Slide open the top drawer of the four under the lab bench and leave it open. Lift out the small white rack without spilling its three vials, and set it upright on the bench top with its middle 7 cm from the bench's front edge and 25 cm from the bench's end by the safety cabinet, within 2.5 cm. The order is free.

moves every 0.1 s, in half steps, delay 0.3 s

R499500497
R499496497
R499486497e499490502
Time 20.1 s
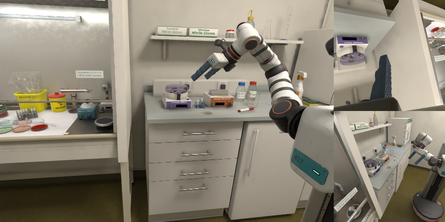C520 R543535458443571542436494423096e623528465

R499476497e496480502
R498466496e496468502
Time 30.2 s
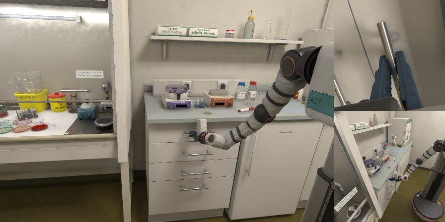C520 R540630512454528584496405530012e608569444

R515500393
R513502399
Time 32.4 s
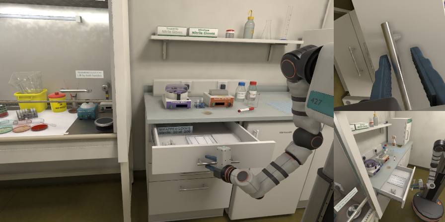C520 R550631438454529584495405530034e627577403

R455504474491496499500
R438500468487494499500
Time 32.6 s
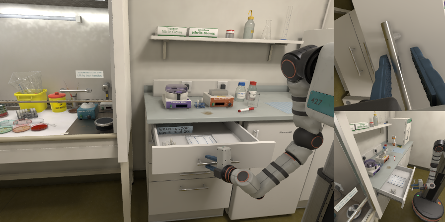C520 R550631438454529584495405530034e627576403

R429492467482492499500
R425476470481490500500
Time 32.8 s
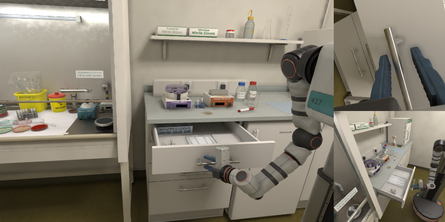C520 R548631437453530583495405531034e626577402

R426460475480490502500
R431446483480492502500
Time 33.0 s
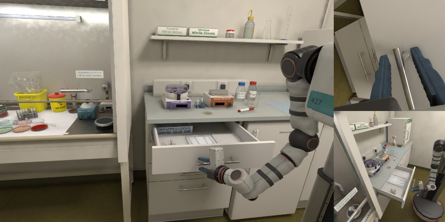C520 R540631432451536580494408538034e622577400

R436438490480492502540
R444436497479492504540
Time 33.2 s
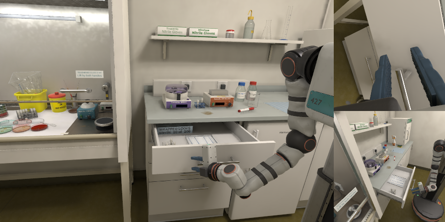C520 R531628430448542575492411544034e619578399

R451440504479494504540
R458444512478494501540
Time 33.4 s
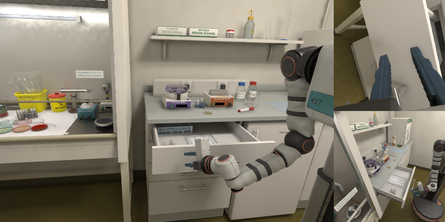C520 R524622428446547570491414551034e617578398

R463450520477494500540
R469458526475494499523
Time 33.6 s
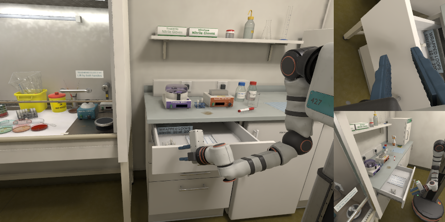C520 R517615428443552564491419558040e615578397

R475466531476496497500
R480476537475496495500
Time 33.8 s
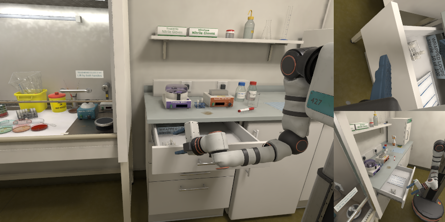C520 R513609430442557557490425565080e612578398

R486484540476494493500
R490494541476494493500
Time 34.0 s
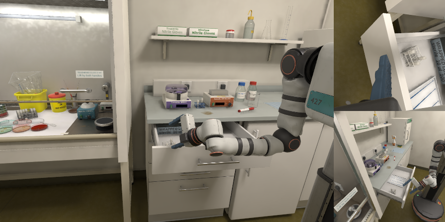C520 R509605434441563550488432572096e608579403

R496502542476494490500
R502510543476494486500
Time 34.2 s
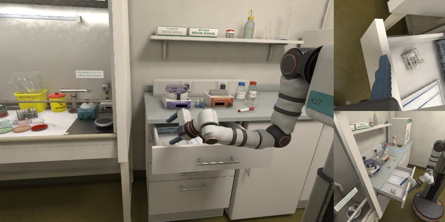C520 R507603438441569542485439578096e605579410

R507518544477496484500
R512524542477496484500
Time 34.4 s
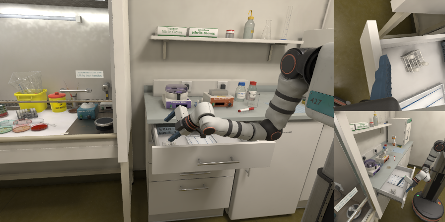C520 R506603443442574534481448583096e603578421

R517524542479494485500
R521524543479496485500
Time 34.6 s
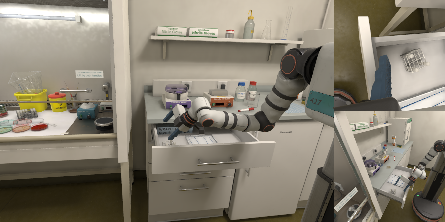C520 R506604448446580525476457587096e602574433

R525526540479496485500
R527524537479496485500
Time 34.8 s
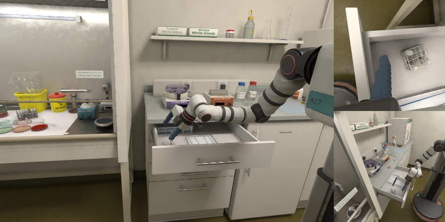C520 R508607453451585516472466590096e602569444

R530522536480498486500
R529518533484498488500
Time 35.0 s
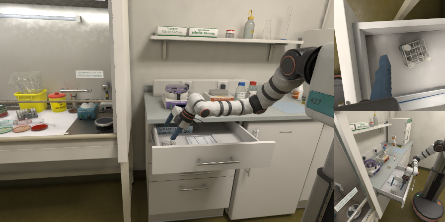C520 R510610459456589508469476592096e603562453

R528514531486498489500
R525508524488498493500
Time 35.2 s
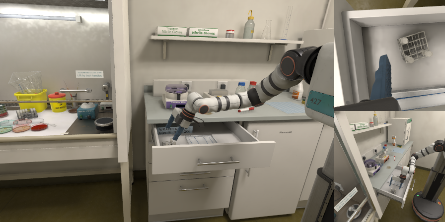C520 R513613463461592500466485593096e603555459

R522506518491498495500
R513502510495498497500
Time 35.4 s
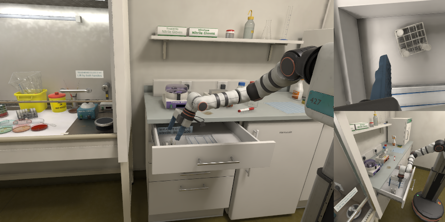C520 R516615467465593494465493593096e603550463

hold
hold
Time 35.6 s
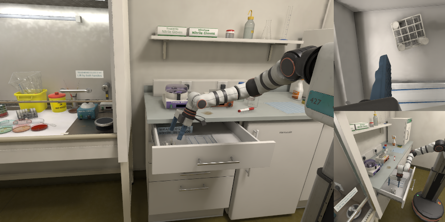C520 R519616469467594489464498593096e602545466

hold
R491512495500500500484
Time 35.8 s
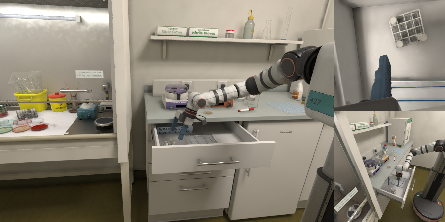C520 R520616470468594487464500593096e602543467

R480526491
R470534487
R466538487
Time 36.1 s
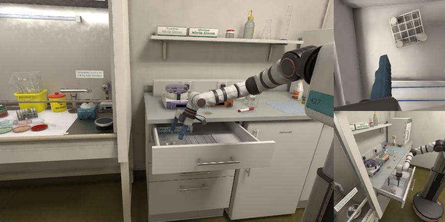C520 R520616470468594488464500593096e602543467

R468542488503500499500
R473542491
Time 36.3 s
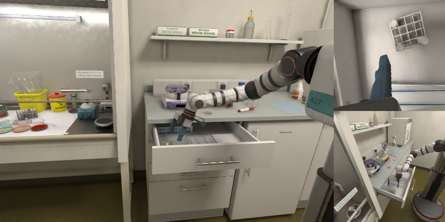C520 R518619470468594487464500593095e600550462

R480538498
R491532504502500501492
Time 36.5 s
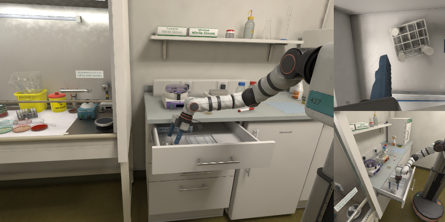C520 R514623469468594487463501593080e596557456

R496520507
R500508504
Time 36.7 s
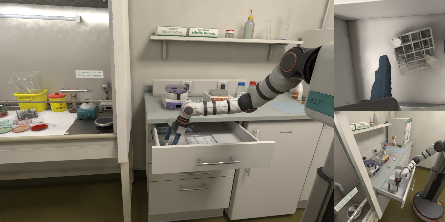C520 R511628468468594487463500593080e590561450

R501500503
hold
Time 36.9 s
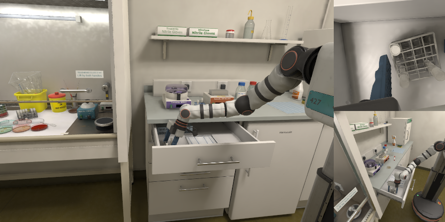C520 R509631468469594487463500593080e587562447

hold
R503498499500500500479
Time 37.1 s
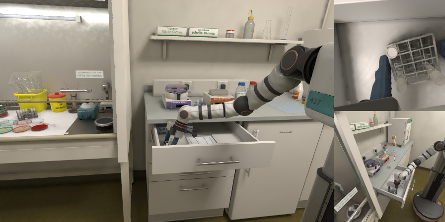C520 R509633469468594487463500593072e585562446

hold
hold
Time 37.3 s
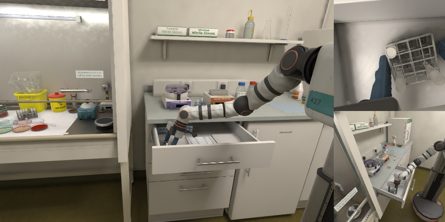C520 R509633469468594488463500593072e585562446

R500498500
hold
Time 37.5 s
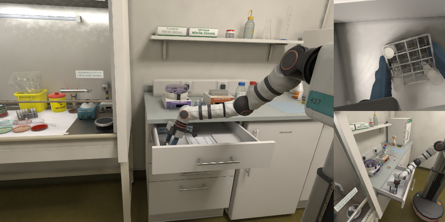C520 R509633469468594487463500593057e585562446

hold
hold
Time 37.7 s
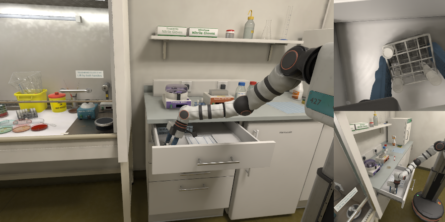C520 R509633469468594487463500593057e586562446

hold
hold
R504498498
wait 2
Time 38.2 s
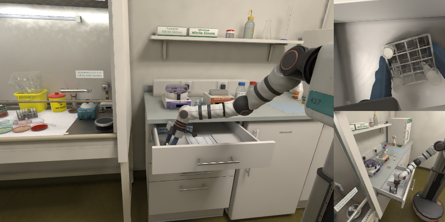C520 R509633469468594487463500593057e585561446

R501498498
hold
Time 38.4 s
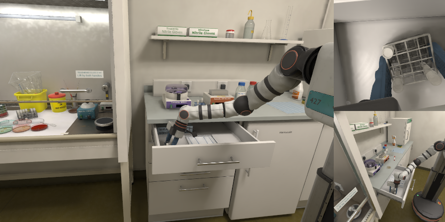C520 R509633469468594487463500593057e586561446

hold
R501490498
R501478498
R501464498
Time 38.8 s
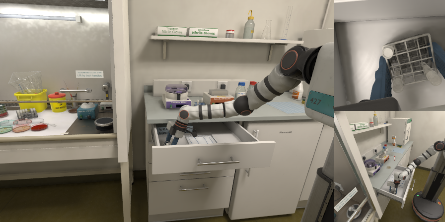C520 R509633469468594487463500593057e586561447

R502452497
R501446498500508500500
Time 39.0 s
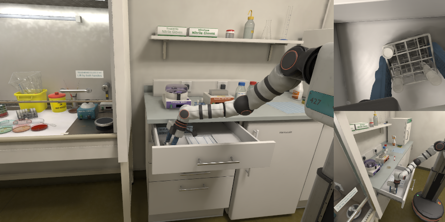C520 R509632469468594488463500593057e586561447

R500444500500518500500
R499442502500526500500
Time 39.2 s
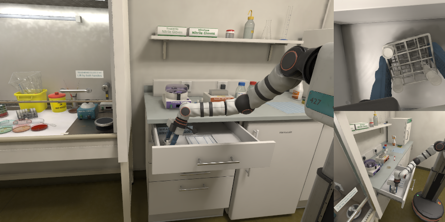C520 R509627469468594488463499593057e588561449

R497442505498532499500
R496442511498534499500
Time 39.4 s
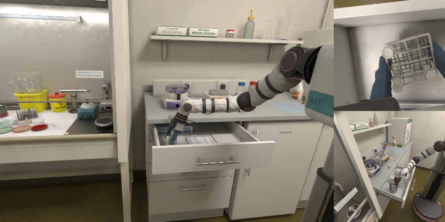C520 R509621469467594490468499595057e590559452

R497442517500536500500
R499446521500536500500
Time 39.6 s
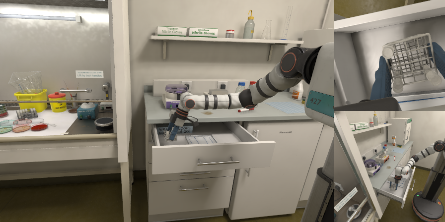C520 R509615470467594494479499598057e593556455

R499448525500536500500
R500452532500536500500
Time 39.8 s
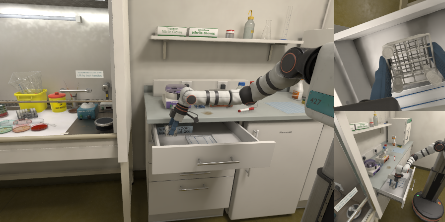C520 R508610471466594496489500599057e594553458

R502456536500536500500
R505460542500536500500
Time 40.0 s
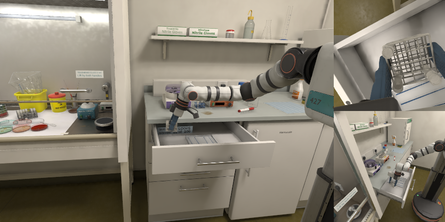C520 R508603474466594503507500600057e595550461

R507466548500536500500
R510476554500536500500
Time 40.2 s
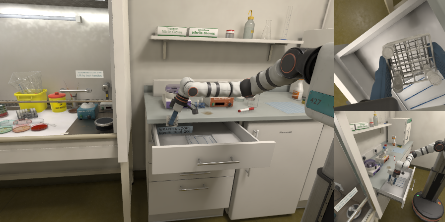C520 R508597478467594507521500598057e594546463

R513482561500536500500
R516490563502536501500
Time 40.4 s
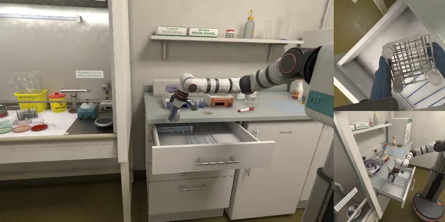C520 R508594482468594511531500595057e594543465

R521494566503536499500
R526496566501538498500
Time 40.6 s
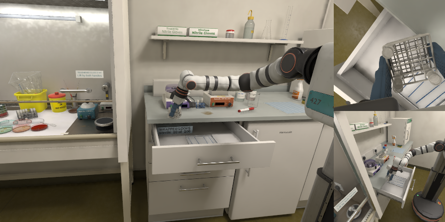C520 R509591490470594516547500588057e593540466

R531498565500538500500
R535500562502536501500
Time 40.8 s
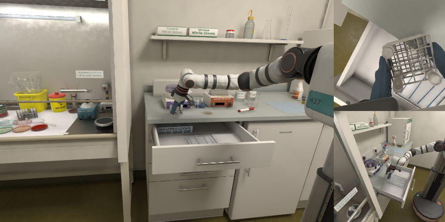C520 R511590498472594520559500581057e593539467

R539500560503536499500
R541502552501534498500
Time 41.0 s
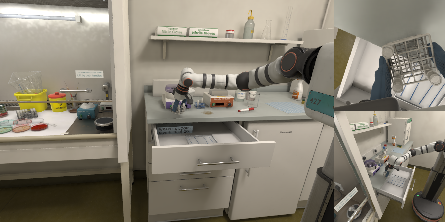C520 R513590503475594523568500574057e591539466

R540504542501532498500
R536506533503526499500
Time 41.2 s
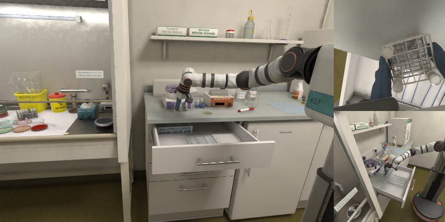C520 R518590513479594527580500561057e591538467

R531508523502520501500
R520512509500512500500
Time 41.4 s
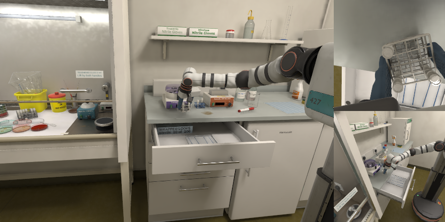C520 R522591518483594529587500550057e591538467

R508516498
R502512497
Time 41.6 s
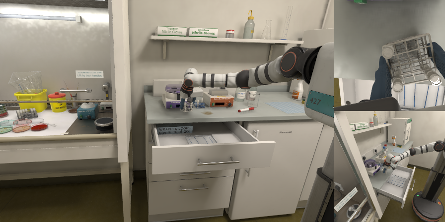C520 R526592522486594531591500541057e591537467

hold
hold
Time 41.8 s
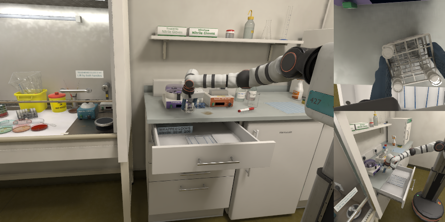C520 R528594523487594531592500538057e592537467

hold
hold
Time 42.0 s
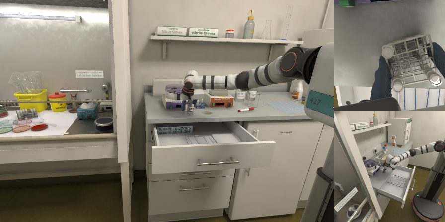C520 R527595523487594531592500538057e591538467

R503498495
hold
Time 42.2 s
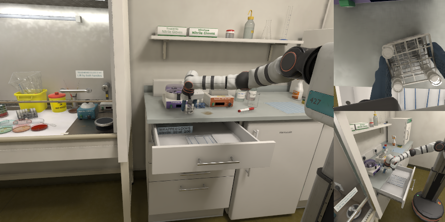C520 R527595523487594532592500538057e591539466

R503498495
hold
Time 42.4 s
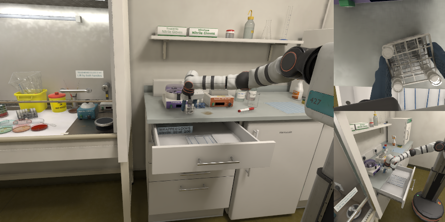C520 R528595523487594531592500538057e591539466

hold
hold
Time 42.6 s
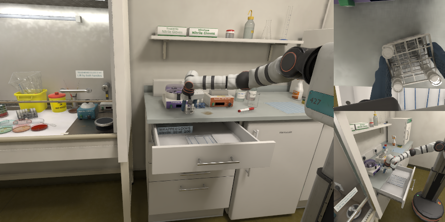C520 R528595523487594532592500538057e592538467

R502504497
R502510497
R502512497
